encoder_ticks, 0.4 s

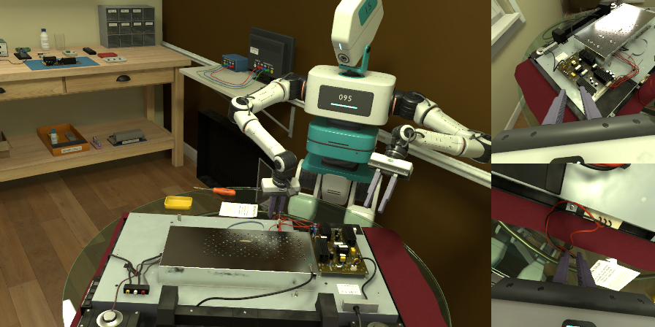R joints 82 24 -103 81 -87 87 26, 443 -152 18, -24 -14 -96, 51 -86 0, 17. L joints 69 56 -68 123 50 -73 -128, 543 191 195, 65 -16 -74, -24 -97 0, 35. Torso joints 295. Base. Camera 1865 216 888, -86 -30 -42, -36 93 6
2986,2321,873,2967,1060,3039,2345,17,2830,2688,1277,3450,2616,1218,597,35,295,0,0,2048

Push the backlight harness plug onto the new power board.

3016,2311,892,2961,1081,3069,2346,9,2830,2689,1277,3450,2616,1218,597,35,295,0,0,2048
